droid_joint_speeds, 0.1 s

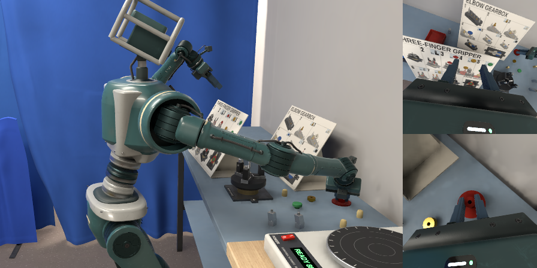R joints 71 33 -82 44 -64 43 -53, 699 -243 23, 49 49 -72, 71 -71 0, 22. L joints 75 63 -29 125 -102 101 41, 443 279 371, 70 -12 -70, -17 -99 1, 50. Torso joints 407. Base. Camera -362 -1305 580, 41 88 -23, 91 -42 3

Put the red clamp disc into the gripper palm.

[0.31, 0.27, -0.16, 0.54, -0.19, 0.05, 0.53, 1.00, -0.01, 0.02, 0.01, 0.01, 0.01, -0.01, 0.00, 0.55, 0.001, 0.000, 0.000, 0.00]
